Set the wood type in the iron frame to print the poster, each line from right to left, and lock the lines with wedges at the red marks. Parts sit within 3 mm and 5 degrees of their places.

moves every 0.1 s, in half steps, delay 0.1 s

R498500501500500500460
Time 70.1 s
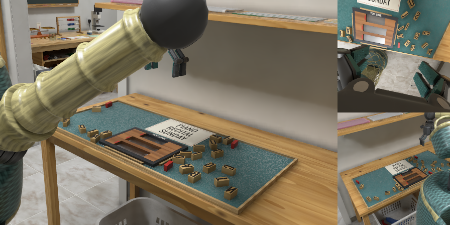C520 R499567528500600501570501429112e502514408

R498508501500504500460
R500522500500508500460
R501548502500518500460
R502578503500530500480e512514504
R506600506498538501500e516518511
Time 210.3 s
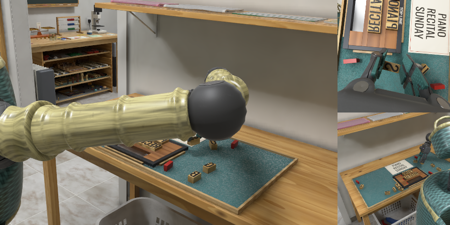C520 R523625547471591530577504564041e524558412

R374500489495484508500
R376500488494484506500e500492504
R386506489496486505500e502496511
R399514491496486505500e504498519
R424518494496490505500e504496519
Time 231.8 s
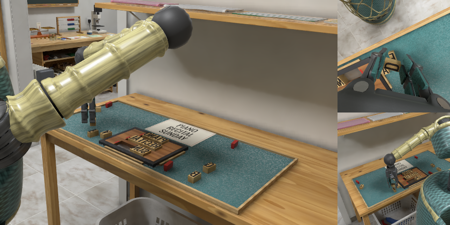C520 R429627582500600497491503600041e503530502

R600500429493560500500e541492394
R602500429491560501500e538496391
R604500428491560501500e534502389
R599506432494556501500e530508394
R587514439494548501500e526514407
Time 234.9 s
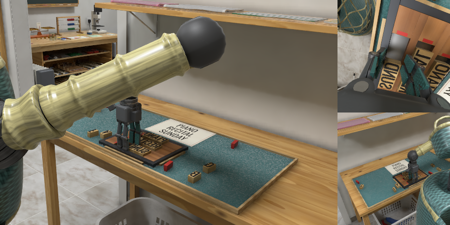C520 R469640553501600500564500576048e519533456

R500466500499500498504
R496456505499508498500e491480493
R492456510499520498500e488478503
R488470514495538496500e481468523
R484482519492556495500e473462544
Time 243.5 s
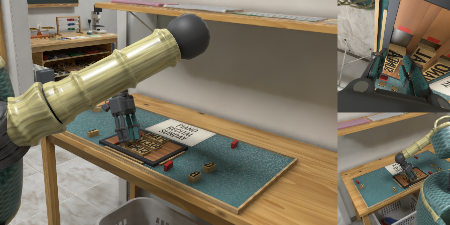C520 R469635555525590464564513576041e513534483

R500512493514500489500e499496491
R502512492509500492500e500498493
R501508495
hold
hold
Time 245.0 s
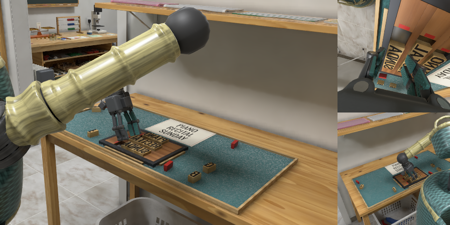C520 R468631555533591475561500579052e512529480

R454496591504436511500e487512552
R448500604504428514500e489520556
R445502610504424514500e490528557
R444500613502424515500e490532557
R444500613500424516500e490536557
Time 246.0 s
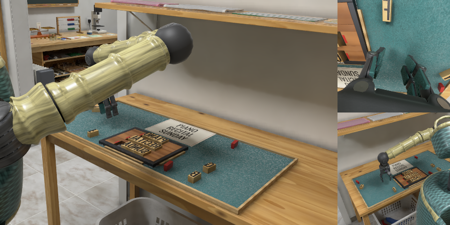C520 R441628610515598510440501580052e504544512

R446502616489424509500e452552587
R444500617488422507500e439552593
R445504615490426506500e426550595
R449510605490432503500e419546590
R460514585491444501500e426540575
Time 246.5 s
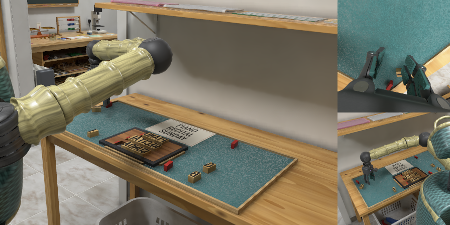C520 R426629641501600505402500521052e488558536

R471516557496462500500e446528551
R485514530500480500500e472516526
R496506509502492499500
hold
R500500500500500500500
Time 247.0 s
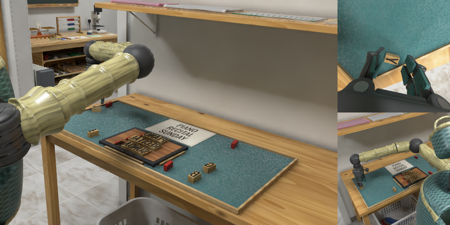C520 R420632654500600500401500490052e476564548

hold
hold
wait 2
R502498499
hold
hold
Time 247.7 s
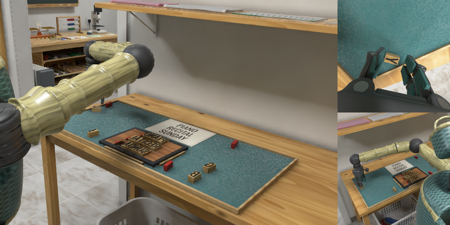C520 R420632654500600500401500490052e476564548

hold
R501514497
R502528496
R502530499
R500526500
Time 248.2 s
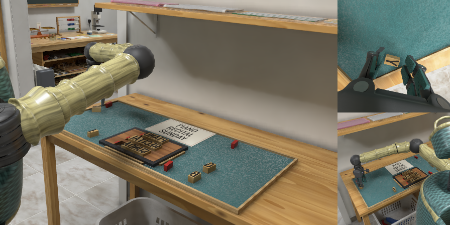C520 R420635653500600500401500490052e477565548

R497520499e503514501
R499516498e504516500
R500510500
hold
hold
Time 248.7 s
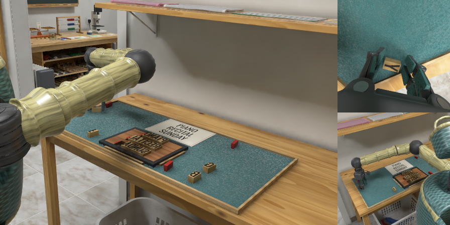C520 R420640653500600500401500490052e477569549

R500498500500500500479
hold
hold
hold
hold
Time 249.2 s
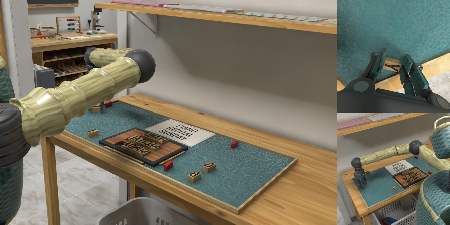C520 R420640654500600500401500490041e477569549

hold
R500478500
R501458497
R504448491502506499500
R508454481500514500500e512474486
R517464457499530498500e532472467
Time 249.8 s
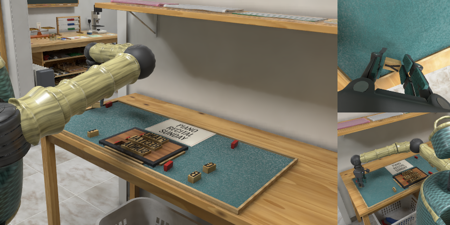C520 R420633653500600500400500492041e477564547

R525476429499548498500e551466449
R532486406498564497500e558460437
R537494394498576497500e562460428
R538502391498580497500e560462425
R539500393496578498500e554462423
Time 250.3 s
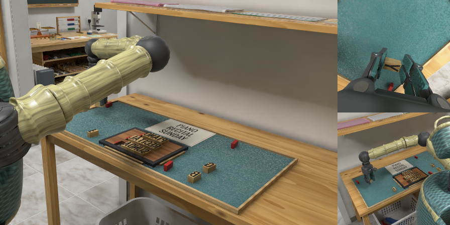C520 R427627633503600500408502539041e490554533

R540500392495578499500e548462425
R541500394495580499500e546464421
R544500394493580497500e544466418
R545500396495580499500e540470415
R546498398495580499500e541472408
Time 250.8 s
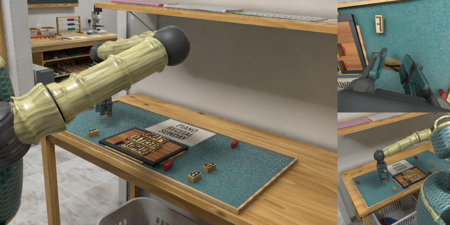C520 R438627604503600495458506591041e504544511

R548500397493580500500e539472402
R551500397494580501500e536476397
R552500399494578501500e536482392
R551506402494574501500e531488395
R545514412496566500500e528496402
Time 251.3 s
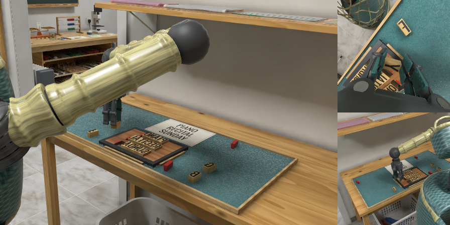C520 R451627577497600491530509595041e514537484

R534518436496548500500
R520518460498530501500
R509512483497514499500
hold
hold
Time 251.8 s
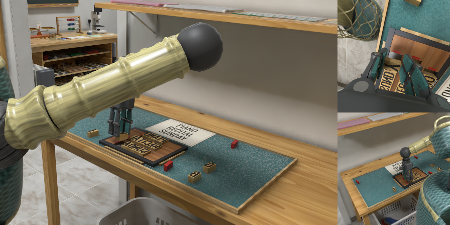C520 R459631562492599491564512576041e519537467

hold
hold
R502512499501500502500
R503524501502500503500
R503526501
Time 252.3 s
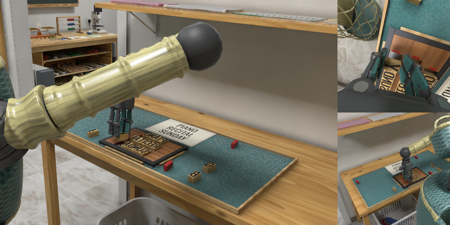C520 R459632562492599491564512576041e519538467

R500520500
R501510502e504510502
R504504507502500499500
R502506503508500493500
R499510498513500487500
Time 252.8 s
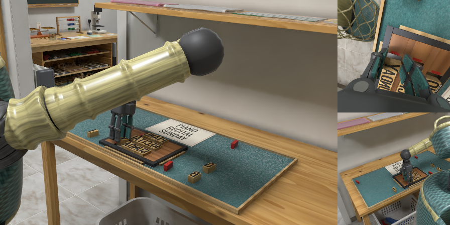C520 R460637562491599491564513576041e520541468

R501512495514500489500
R505512492510500494500
R504508495505500497500
R502502499
hold
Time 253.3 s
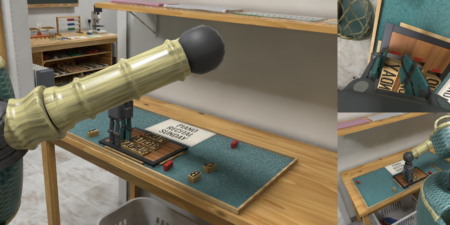C520 R460639561498600501565500576041e520539465

hold
R502500499500500500510
R502500499499500498506
hold
hold
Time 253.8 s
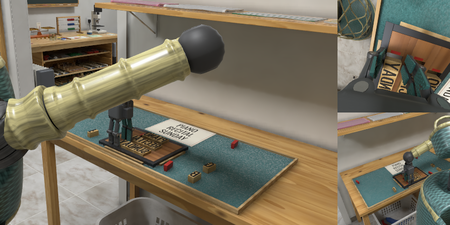C520 R460639561499600501565500576051e520538465

R498490501
R500474500e500496488
R506460494501498502503
R515456486502498503500
R533462469507496508500
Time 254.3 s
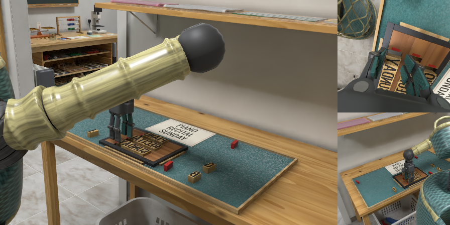C520 R461633560498600501564500577050e520537462

R555476448510494513500e526538375
R575490430513492518500e518540347
R587498420515490521500e495514340
R589498419515490521500e477494344
R586498418515490521500e469494358
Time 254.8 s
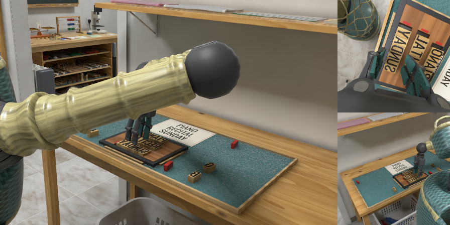C520 R480629543483598512558500581050e522542429

R585500421514490520500e472520372
R581502428511492519500
R564504443509494515500
R543508463506494510500
R523506479
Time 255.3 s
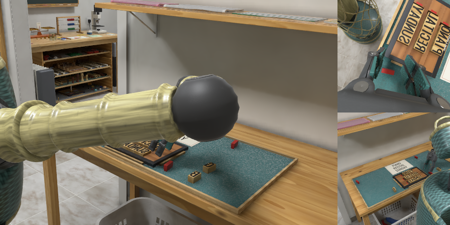C520 R500629524465591522552499585050e516551396

R506504494498498501500
R500500500
hold
hold
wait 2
R498498504
